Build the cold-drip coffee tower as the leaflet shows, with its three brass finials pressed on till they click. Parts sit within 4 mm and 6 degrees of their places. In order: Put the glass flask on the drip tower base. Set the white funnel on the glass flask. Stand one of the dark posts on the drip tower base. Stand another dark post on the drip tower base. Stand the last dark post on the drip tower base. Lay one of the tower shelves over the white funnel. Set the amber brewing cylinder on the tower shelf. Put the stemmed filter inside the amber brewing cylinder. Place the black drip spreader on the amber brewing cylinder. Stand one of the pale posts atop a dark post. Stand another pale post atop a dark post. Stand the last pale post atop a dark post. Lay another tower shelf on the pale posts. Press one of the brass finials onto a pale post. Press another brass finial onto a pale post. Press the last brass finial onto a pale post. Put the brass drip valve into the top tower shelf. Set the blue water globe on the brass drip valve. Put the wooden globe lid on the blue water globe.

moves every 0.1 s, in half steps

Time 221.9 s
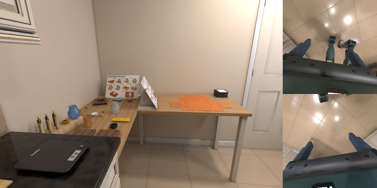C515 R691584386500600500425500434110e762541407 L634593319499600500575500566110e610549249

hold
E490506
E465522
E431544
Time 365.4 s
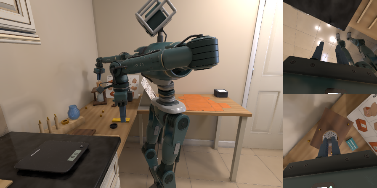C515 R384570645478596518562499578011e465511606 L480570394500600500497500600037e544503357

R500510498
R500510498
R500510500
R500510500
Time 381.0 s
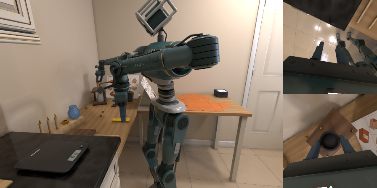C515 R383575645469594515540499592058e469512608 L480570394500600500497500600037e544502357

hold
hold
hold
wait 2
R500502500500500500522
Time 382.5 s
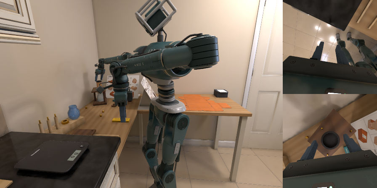C515 R383570645469594515540499592075e470512609 L480570394500600500497500600037e544502357

R486426467502504502500
R474442438502506506493
R464468414503508508500
R459494400505508508493
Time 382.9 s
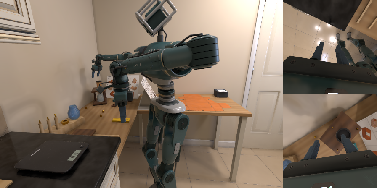C515 R377560631466592518544499590062e471511609 L480570394500600500497500600037e544502357

R457506397505506508500
R457512395503506508493
R457512397502508506500
R457512397505508508493
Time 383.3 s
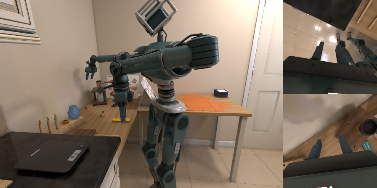C515 R368562609462590522549499587047e465511606 L480570394500600500497500600037e544502357

R457512397505508508500
R459512396503508508493e449494463
R457512397503508508500e445492456 Le502494500
R457512399505508508500
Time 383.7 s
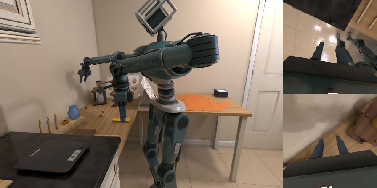C515 R359565587458587527553499585037e455510599 L480570394500600500496500600037e543502357

R457510399505508508500
R459510396504508506500
R459512398504506506500
R462512406504506506500
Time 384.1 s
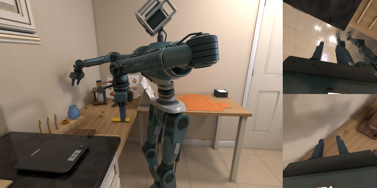C515 R351567566455584532558499582037e442510585 L480570394500600500497500600037e544502357

R466510416502506506500
R473508432502506506500
R481504451502504504500
R488502473
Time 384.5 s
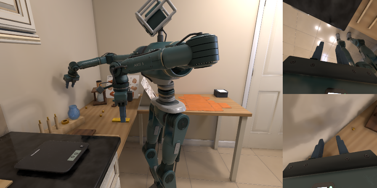C515 R346569553454581535561500579037e435511573 L480570394500600500497500600037e544502357

hold
hold
hold
hold
hold
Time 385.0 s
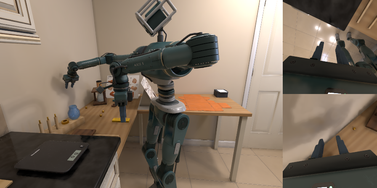C515 R345569553454581535561500580037e434512571 L480570394500600500497500600037e544502357

B501502502
B502507506
B503514512
B505521518
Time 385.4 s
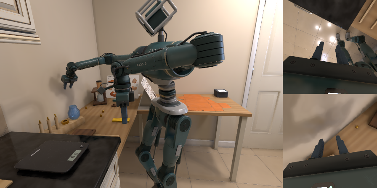C515 R344569545453582534559500581037e434512567 L482569389500600500494500600037e546502355

B507526523
B508531526
B508534529
B508536531
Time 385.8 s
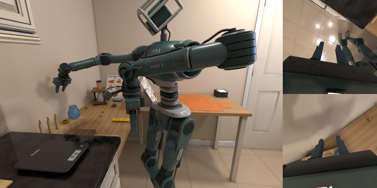C515 R343569516451582530552500585037e430512546 L493570371500600500486500599037e558502343

B508536532
B509536531
B508534530
B507531527
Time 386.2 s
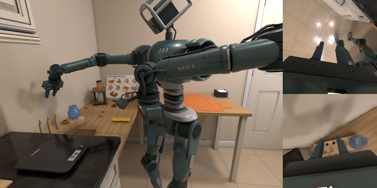C515 R345569483448581526544500590037e429512521 L507570353500600500478500597037e574502330

B506526523
B505520518
B504514513
B502508507
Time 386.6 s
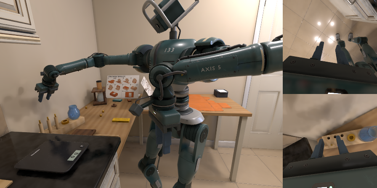C515 R347569465447581524540500592037e429512506 L515570343500600500473500596037e585502323

hold
hold
hold
hold
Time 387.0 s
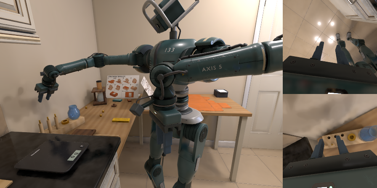C515 R347569466447582523540500592037e429512505 L515570343500600500473500596037e586502323

hold
hold
hold
R498524500
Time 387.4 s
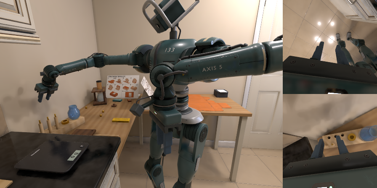C515 R347569465447581523540500592037e429512505 L515570343500600500473500596037e586502323

R498552498
R499574496502500502500
R499578496
R498568498
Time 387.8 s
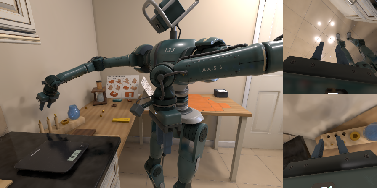C515 R346584465446581524540500592037e428517502 L515570343500600500473500596037e586502323

R498550498
R498526500
hold
hold
hold
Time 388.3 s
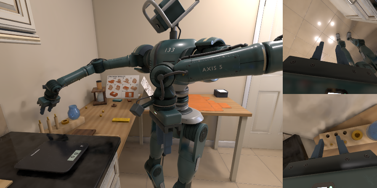C515 R346588465446581524540500592037e429520500 L515570343500600500473500596037e586502323

hold
hold
R500498500
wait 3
R500520500
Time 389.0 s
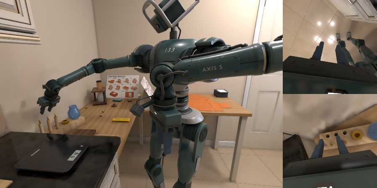C515 R346588465446581524540500592037e429520500 L515570343500600500473500596037e586502323

R500542500
R500560498498500500500
R500564500
R502566498
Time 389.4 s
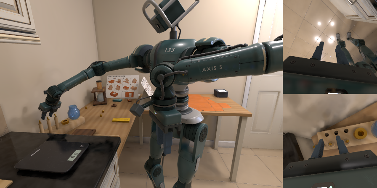C515 R346599464446581523540500592037e429526497 L515570343500600500473500596037e586502323

R500562500
R500550500
R500536500
R500518500
